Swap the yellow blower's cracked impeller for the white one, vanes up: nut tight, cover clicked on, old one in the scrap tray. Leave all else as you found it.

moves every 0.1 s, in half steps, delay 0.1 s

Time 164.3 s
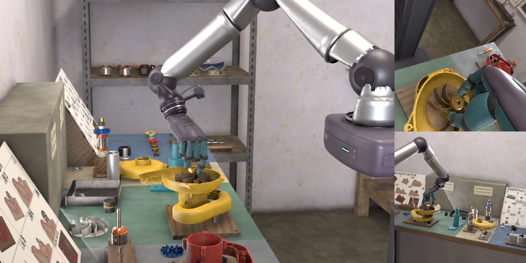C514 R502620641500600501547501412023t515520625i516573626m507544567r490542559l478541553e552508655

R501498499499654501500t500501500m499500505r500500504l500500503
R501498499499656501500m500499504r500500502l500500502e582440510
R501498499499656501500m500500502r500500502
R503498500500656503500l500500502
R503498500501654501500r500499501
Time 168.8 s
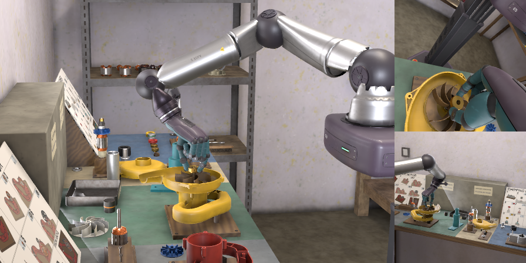C514 R502620641499600499599501486010t517529624i515564625m506544567r490540559l479540554e550534668

R504496496503354500500e471444453
R504496496503354500500t499520493m500500497r500501498l500501498
R506496497501354499500
R504496499501354499500
R504496499501354499500m500501499r499501499l500501499
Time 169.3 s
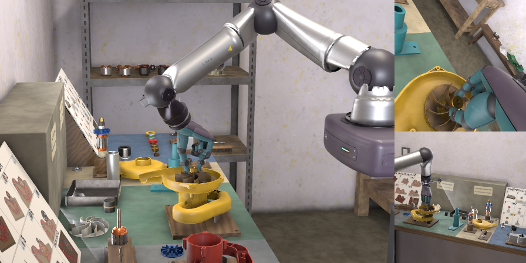C514 R502620641500600499564501577010t517529624i515564625m506544563r491541557l478541552e548523662

R506496500500354500500e549446512
R506496500500354500500
R506496500500354500500t498520494r500502499e581452532
R506496500501354501500
R506498500501354501500e609458539
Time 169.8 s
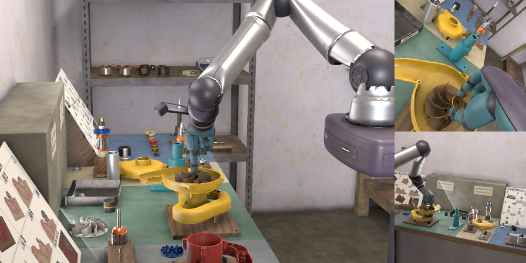C514 R502620641501600499468501595011t516528624i515564625m506545563r490543556l478542551e561512666

R504498499500352500500
R506498500500352500500e617466534
R506496500500352500500
R504498502499354501500
R504498502500356503500
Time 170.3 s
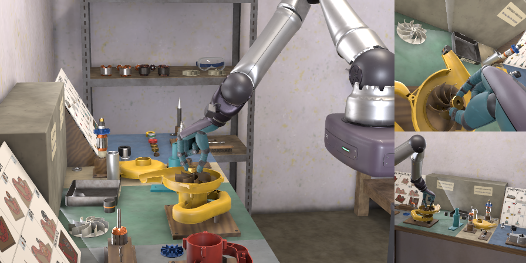C514 R502620641502600501402502521010t516529624i515564625m506545563r490543555l478542551e580504670

R501496501498358504500
R501496501497358503500
R501496501499356501500
R501496501499356499500e425516474
R503498500500354497500
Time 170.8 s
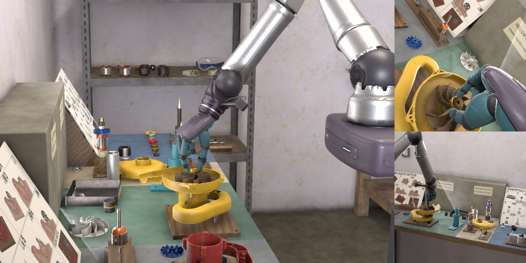C514 R502620641499600501429500429011t516528625i515563625m506545563r490543555l478542551e572498661

R503498500500354497500
R503498500500354497500t498522493i503482494
R503498500500354497500
R503498500501354499500
R501498499501354499500
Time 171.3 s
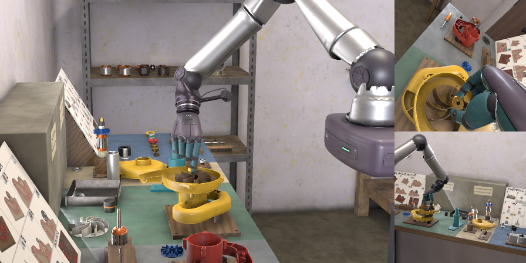C514 R502620641499600500524501403010t513528624i516563625m506545563r490543555l478542551e556508659

R501496499501358499500
R500496500500372497500
R501496499500392497500t503521493i503481493
R501496499500428497500
hold
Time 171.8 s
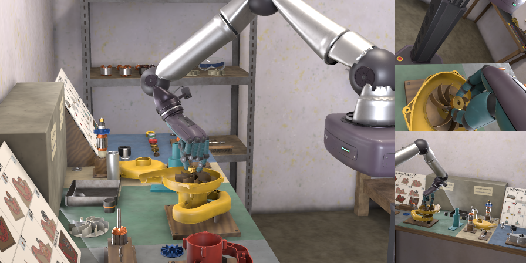C514 R502619641499600499588501453010t513529624i516564626m506545563r490543555l478542551e545513652

hold
hold
hold
R503488497
R501476499
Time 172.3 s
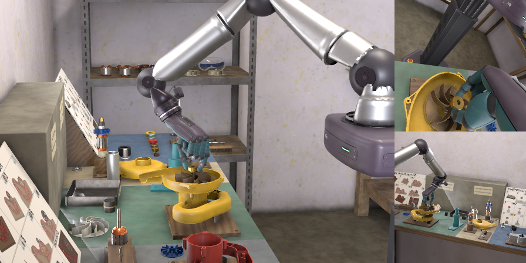C514 R502619641500600500591500459010t513529624i516564626m506545563r490543555l478542551e544513651

R493468504t504521493
R478466512500506500500
R456468523500522500500
R436470534500542500500
R420474543500562500500t505521493
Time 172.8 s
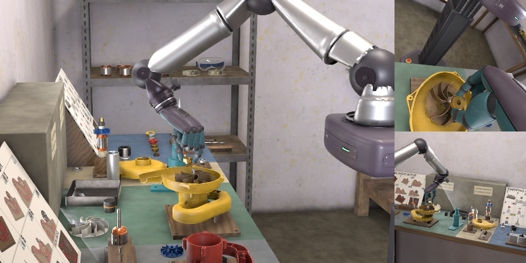C514 R496613644500600500587500450010t513529624i516564626m506545563r490543555l478542551e543514651

R411480548500578500500
R407492549501586501500
R407506549501590501500
R411526548501590501500
R420546543500592500500
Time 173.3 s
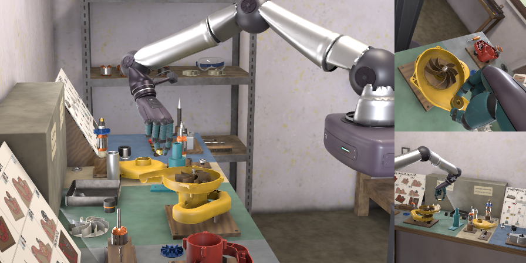C514 R477612654500600500545500411010t514529624i516564626m506545563r490543555l478542551e539527654

R435570535500592500500
R451586526501592501500
R468600518501592501500t505521493
R481604512501590501500
R491606505500580503500
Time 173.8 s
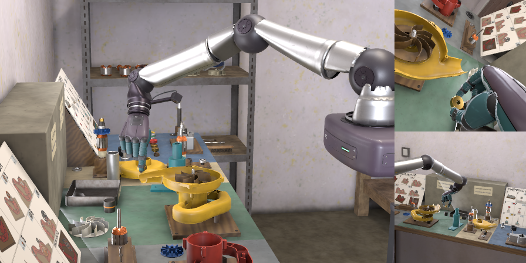C514 R467629660501600500482500402010t515529624i516564626m506545563r490543555l478542551e541538660

R497600503500568503500
R501584501501546501500
R504568499501526501500
R503550497
R503540497t501518495i502484495
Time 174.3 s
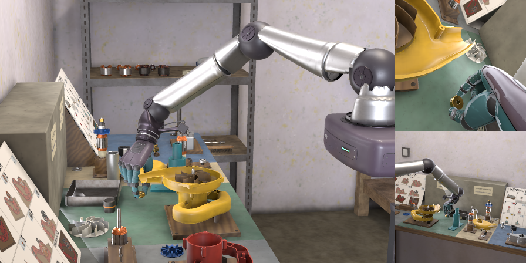C514 R466646661501600500452500412010t517529624i516564626m506545563r490543555l478542551e543543664

Rt500512497i501490497
Rt500510498i501492498
R503502497
hold
Rt500510497i501490497
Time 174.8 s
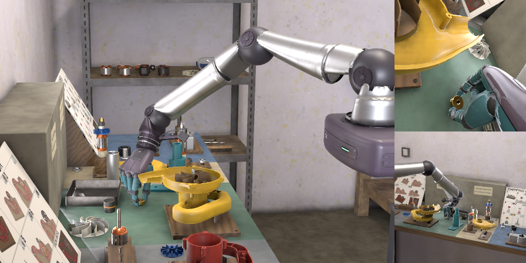C514 R466649661500600500452500412011t516529625i516565626m506545563r490543555l478542551e543545664

hold
Rt500505499i500495499
Rt501500500i501500500
Rt500498500i500502500
Rt500496500i500504500
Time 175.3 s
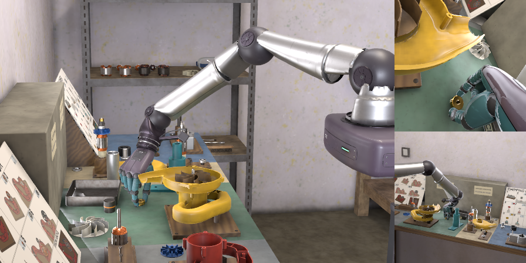C514 R466649660500600500452500412013t516527625i516566626m506545563r490543555l478542551e543545664

Rt500493500i500507500m500499503r500499502l500499501
Rt499495500i500505500m500499507r500496503l501497503
Ri500502500m500498507r500499505l500499504
Rt499500500m500499507r500499504l500499503
R501488499m500500505r500500506l501499505
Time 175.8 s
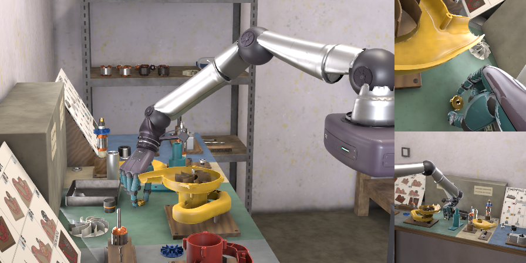C514 R466649660500600500452500412021t515522625i515572626m506543571r490541560l478540555e543545664

R501470499m500500502r500499505
R503448500500502500500m500501502r500500504l501500504
R504426499500506500500
R507404496500512500500l500500501
R515384492500522500500
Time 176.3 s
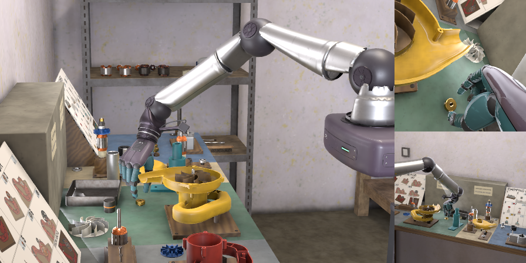C514 R466639661500600500450500414021t515522625i515572626m506544574r490540566l479539560e545536664

R533376483500530500500
R561382472500536500500
R588404457500540500500
R610430449500540500500
R625454441500540500500e599388481
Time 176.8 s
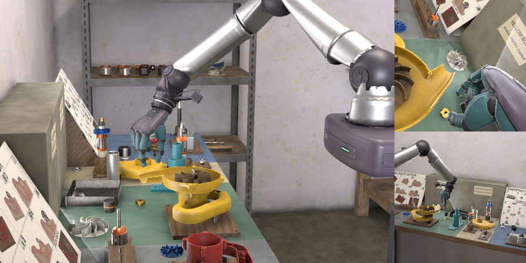C514 R478617655500600500430500429021t515522625i515572626m506544574r490540566l479539560e560508663

R632474437500540500500e598408483
R632490437500538500500e595430489
R626502439499534499500
R610508449499526499500
R587512459499516499500
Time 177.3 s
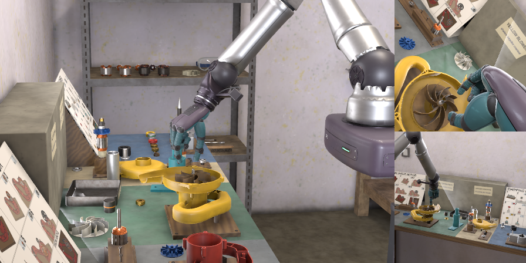C514 R503615643500600500414500449021t515522625i515572626m506544574r490540566l479539560e580494661

R561512472500508500500
hold
hold
hold
hold
